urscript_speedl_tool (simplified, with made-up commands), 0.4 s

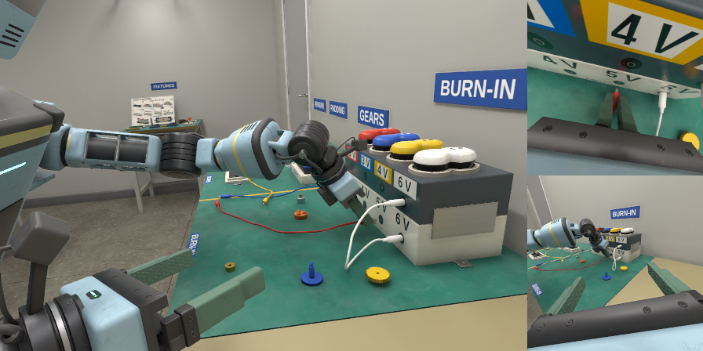R -66 179 276, 70 7 71, 70 -19 -68, 110. L 194 295 614, 55 83 6, 10 0 -99, 10. Base. Camera 333, -2 29 96, 100 8 0

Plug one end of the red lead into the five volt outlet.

right: speedl(in_tool([0.000, 0.000, 0.000, 0.00, 0.00, 0.00]), a=5)
right: rq_move(0)
left: speedl(in_tool([0.017, -0.001, 0.012, 0.00, 0.00, 0.00]), a=5)
left: rq_move(254)
set_base([0.000, 0.000, 0.000])
